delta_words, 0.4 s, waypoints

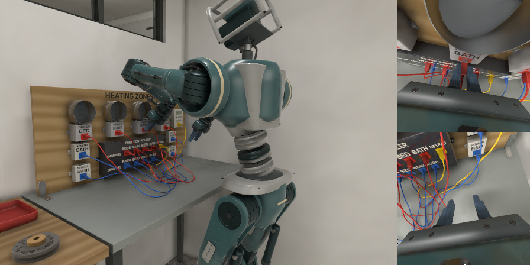R -26 210 1356, -47 82 32, 56 0 83, 44. L -264 152 1302, -58 71 40, 57 0 82, 14. Base. Camera 1188, 0 13 99, 100 -2 0

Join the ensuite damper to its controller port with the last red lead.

R right 0 L left 8 down 1 away 5 tipaway 1 close 14 B500500500
